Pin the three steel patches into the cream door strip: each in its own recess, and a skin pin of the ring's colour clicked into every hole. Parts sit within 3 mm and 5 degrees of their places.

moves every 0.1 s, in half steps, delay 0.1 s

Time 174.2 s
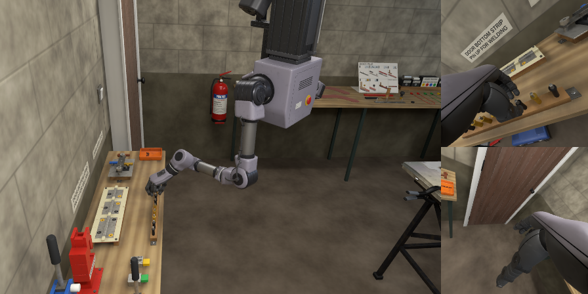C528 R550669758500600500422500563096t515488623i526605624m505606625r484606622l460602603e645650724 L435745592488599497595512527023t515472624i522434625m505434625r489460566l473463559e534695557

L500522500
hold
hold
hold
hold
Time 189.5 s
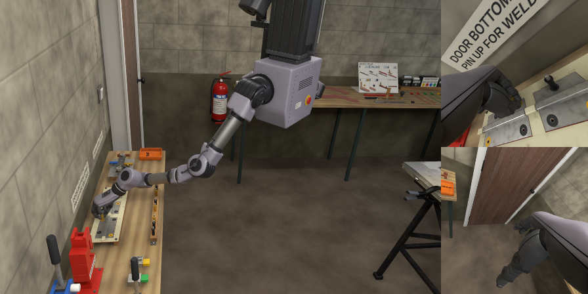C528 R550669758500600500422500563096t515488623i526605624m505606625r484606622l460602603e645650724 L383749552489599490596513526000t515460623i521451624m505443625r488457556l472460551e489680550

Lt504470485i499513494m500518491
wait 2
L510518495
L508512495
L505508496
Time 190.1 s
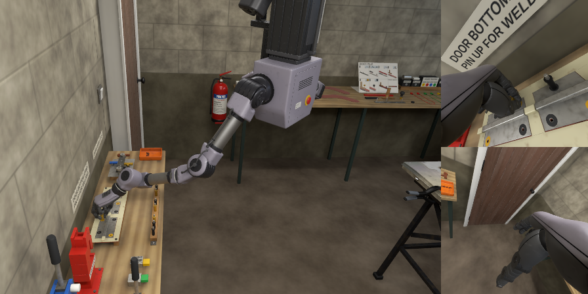C528 R550669758500600500422500563096t515488623i526605624m505606625r484606622l460602603e645650724 L383749552489599490596513527000t515460623i521452624m505442625r488457556l472460551e489681550

L502502497
L499498497
L497494498
hold
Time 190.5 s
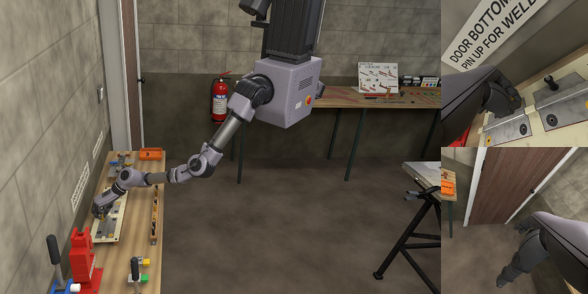C528 R550669758500600500422500563096t515488623i526605624m505606625r484606622l460602603e645650724 L383749552490599490596512527000t515460623i521451624m505442626r488457556l472460551e489680550

hold
Lt503477490i499511495m500516493
L498498499t501492498i500504499m500506498
L498500499t500500499i500499500m500500499
Lt500500499m500499500
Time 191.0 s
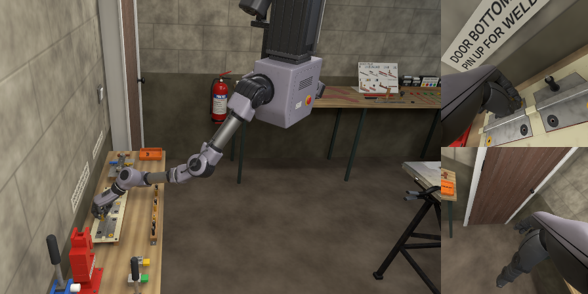C528 R550669758500600500422500563096t515488623i526605624m505606625r484606622l460602603e645650724 L383748552490599490596512527000t515461624i521452624m505442627r488457556l472460551e489680550

Li500498500
Lt500499500i500498500m500499500
L498498499t500502500i500496500m500497499
L498492499t501507501i501488501m500494499r500501503l500501502
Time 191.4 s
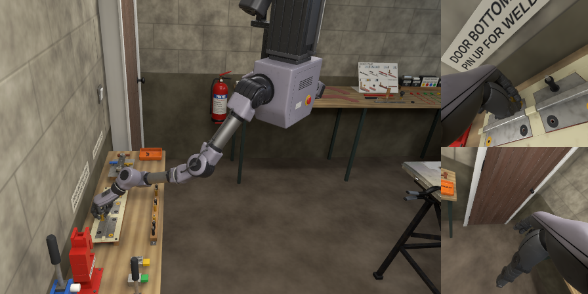C528 R550669758500600500422500563096t515488623i526605624m505606625r484606622l460602603e645650724 L383748552490599490596512527003t514463623i521450624m505440627r488457556l472460551e489680550

L499474497t501512501i502481501m500492499r500503506l500501504
L504460498t500509501i501485501m500496500r500503507l500501504
L524458496t500504500i501494500r500502506l500501505
L548462493502500501500m500501500r500500504l500501504
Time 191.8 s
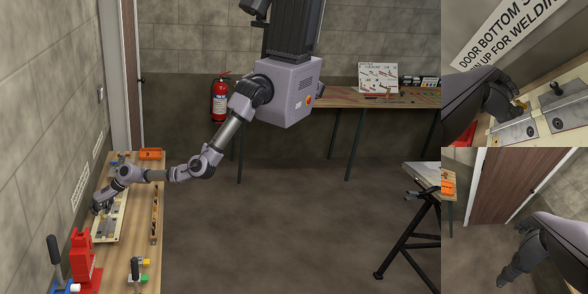C528 R550669758500600500422500563096t515488623i526605624m505606625r484606622l460602603e645650724 L384742552490599490595512527026t515474624i522432625m505433626r489460562l473461555e490679547

L576478485t500499500i500502500r500500503l500501504
L592494484503500499500
L600502482504500501500
L595502483504500501500
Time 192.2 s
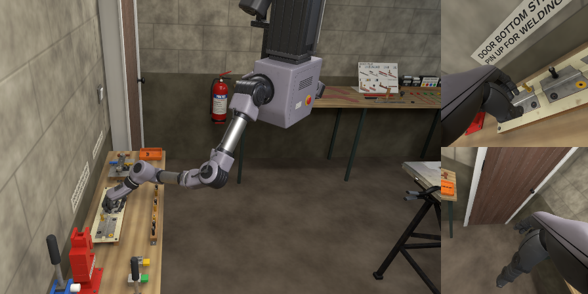C528 R550669758500600500422500563096t515488623i526605624m505606625r484606622l460602603e645650724 L401738549489599491595513527024t515473624i522434625m505433626r489460566l473462559e501677529

L589502484
L588504486504500501500
L593504482
L596504481504500501500
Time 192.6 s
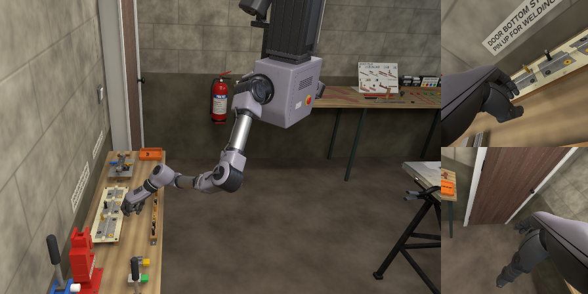C528 R550669758500600500422500563096t515488623i526605624m505606625r484606622l460602603e645650724 L421738545488599494595513528024t515473624i522434625m505433626r489460566l473462559e513669513

L592508484
L582516484504502498500
L553528489
L520538494
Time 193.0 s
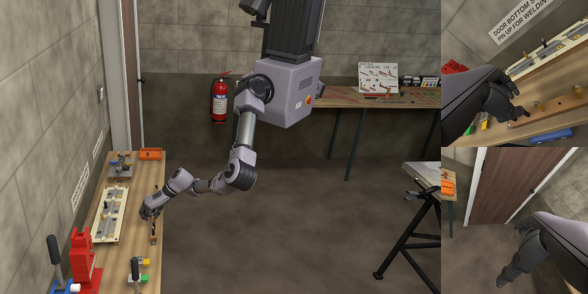C528 R550669758500600500422500563096t515488623i526605624m505606625r484606622l460602603e645650724 L439741542488599496595512527024t515473624i522434625m505433626r489460566l473462559e524660503

L503540502
L502536501
L500522500
hold
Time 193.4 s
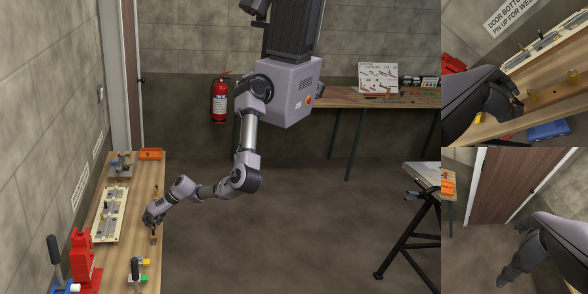C528 R550669758500600500422500563096t515488623i526605624m505606625r484606622l460602603e645650724 L441749542489599496595512527024t515473624i522434625m505433626r489460566l473462559e529666508

hold
L500500500
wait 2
Lt500497500i500502500m500504499
Lt500496500i500504500m500506499
Lt500496500m500505500
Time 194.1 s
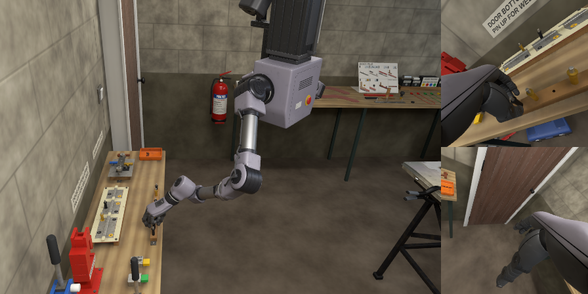C528 R550669758500600500422500563096t515488623i526605624m505606625r484606622l460602603e645650724 L441749542489599496595512527021t515471624i522435625m505435625r489460566l473462559e530667508

Lt500496500i500504500m500504500
Lt500496500i500504500m500504500
Lt500496500i500504500m500505500
Lt500496500i500504500m500504500
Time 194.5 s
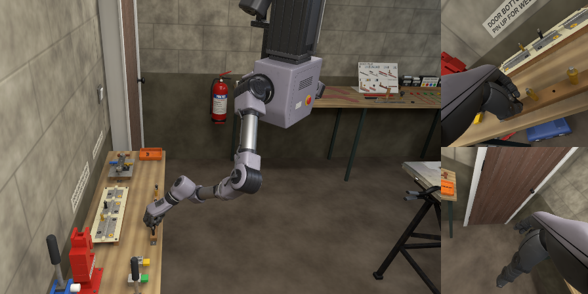C528 R550669758500600500422500563096t515488623i526605624m505606625r484606622l460602603e645650724 L441749542489599496595512527011t515466624i522440625m505441625r489460566l473462559e530667508

Lt500496500i500504500m500505500
Lt500501500i500504500m500499500
Li500505500m500499500
Lt500492498i500502499m500504498
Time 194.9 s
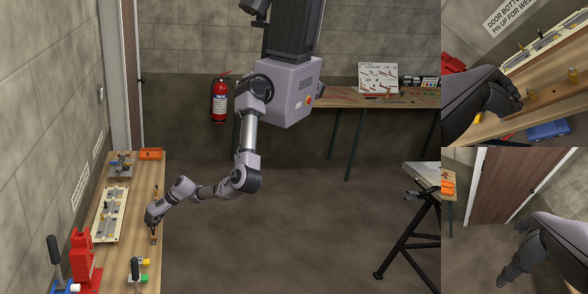C528 R550669758500600500422500563096t515488623i526605624m505606625r484606622l460602603e645650724 L441749542489599496595512527006t515465625i521444625m505444626r489460566l473462559e530667508

Lt502478492i499507496m500511495r500500498l500500498
Lt503472489i499509496m500513494r500500497
Lt503475490i499510496m500513494r500500497l500500497
L498488499t502477490m500514493r500500497
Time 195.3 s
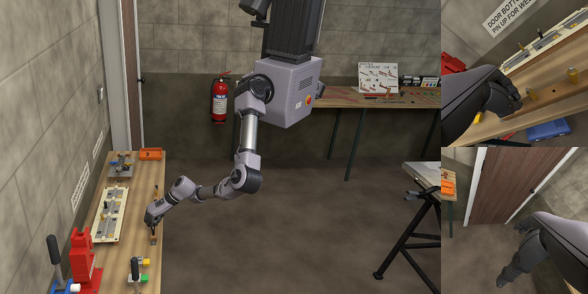C528 R550669758500600500422500563096t515488623i526605624m505606625r484606622l460602603e645650724 L441749542489599496595512527002t516461624i521446625m505443626r489460564l473462558e530667508

L498466499r500500497l500500498
L479456496r500500497l500500498
L447464489
L417478484t502479491r500499497l500499498
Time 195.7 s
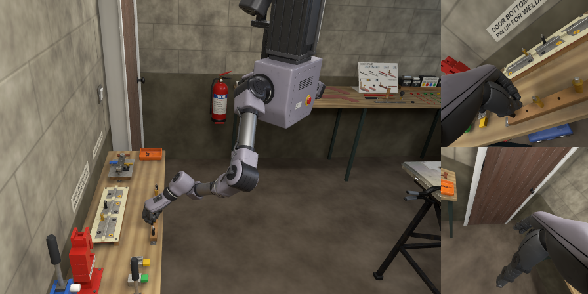C528 R550669758500600500422500563096t515488623i526605624m505606625r484606622l460602603e645650724 L437742541489599496595512527001t516461624i521446625m505443626r489460560l473462555e526662504

L399488482m500515492l500499498
L399494482499498502500t502477490i499510496m500516492r500499498l500499498
L410496484t503474488i499512495m500517491r500499498l500499498
L413498484t503471486i499514494m500519490
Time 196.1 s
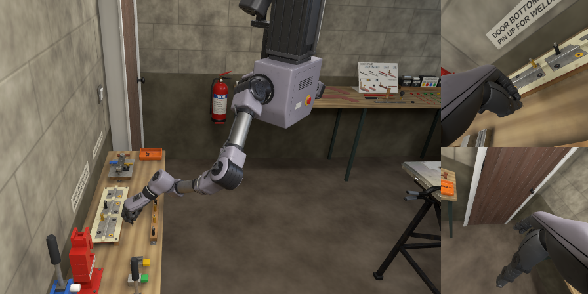C528 R550669758500600500422500563096t515488623i526605624m505606625r484606622l460602603e645650724 L416740537489599496595512528001t516461624i521446625m505443626r488459557l473461552e512662507

L407498482t503469484i499514493m500520489r500499499l500499499
L399498482r500499499
L398498481i499513494
L414508485
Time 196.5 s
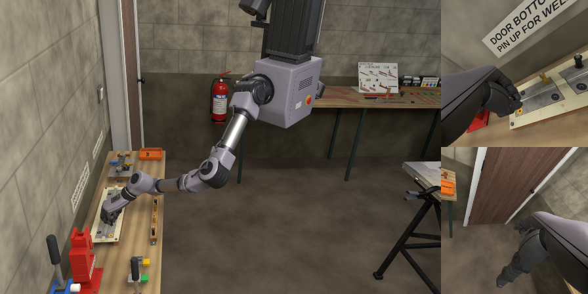C528 R550669758500600500422500563096t515488623i526605624m505606625r484606622l460602603e645650724 L399740534489599497595512528000t515461624i521447624m505444626r488458556l472460551e502668517

L446522491
L476526496
hold
Lt503473487i499511495m500519489
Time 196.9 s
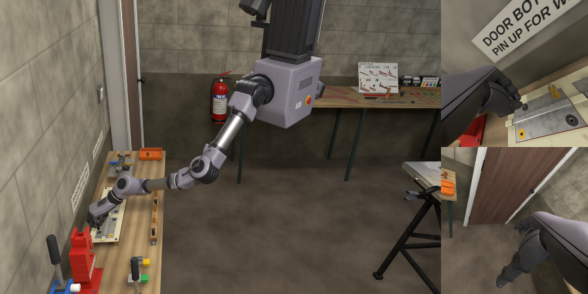C528 R550669758500600500422500563096t515488623i526605624m505606625r484606622l460602603e645650724 L386743531489599497595512528000t515460624i521447624m505443626r488457555l472460551e492673530

Lt502479491i499508497m500516491l500500499
hold
hold
L500502500498500499500
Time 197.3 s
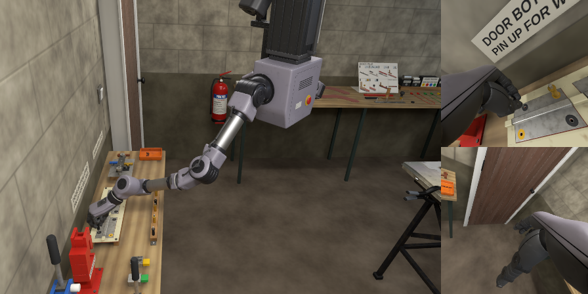C528 R550669758500600500422500563096t515488623i526605624m505606625r484606622l460602603e645650724 L385743531488599496595512528001t516461624i521447624m505443626r488457555l472460550e492673531

L499506502495500497500
L499510504493500496500
L501510503
L500510500
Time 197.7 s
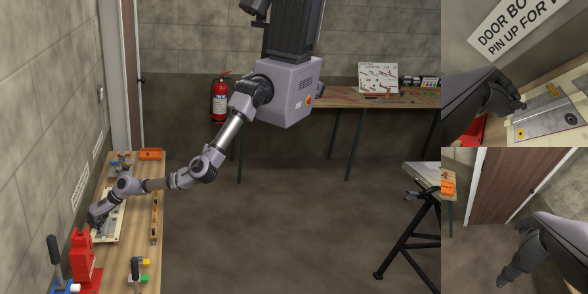C528 R550669758500600500422500563096t515488623i526605624m505606625r484606622l460602603e645650724 L385745532490599493595511528001t516461624i521447624m505444626r488457555l472460550e491674533

L501510498
L503512499
L503514499500500500500t502476489i499509496m500517490
L502512501t502473487i499511495m500519489
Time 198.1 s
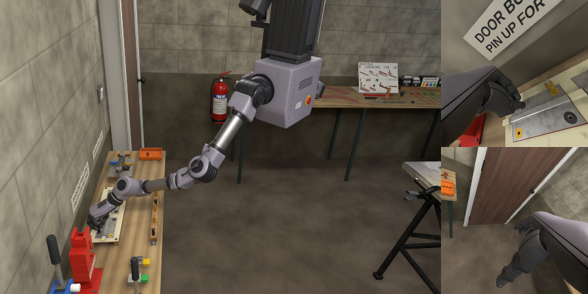C528 R550669758500600500422500563096t515488623i526605624m505606625r484606622l460602603e645650724 L386746531490599493595511527001t516461624i521447624m505444626r488457555l472460550e491675535

Lt503470485i499513494m500520488
hold
hold
L506512499
L507516497
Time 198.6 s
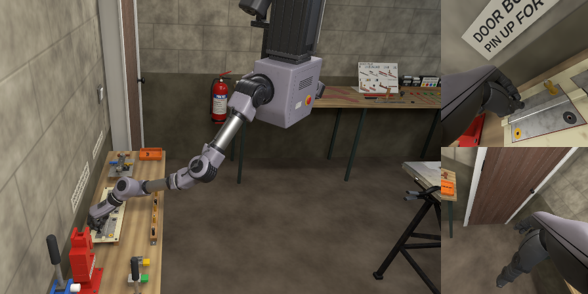C528 R550669758500600500422500563096t515488623i526605624m505606625r484606622l460602603e645650724 L385747532490599493596512527000t516461624i521447624m505444625r488457555l472460550e491675536

L509520497
L511524498
L513528499
L511526498
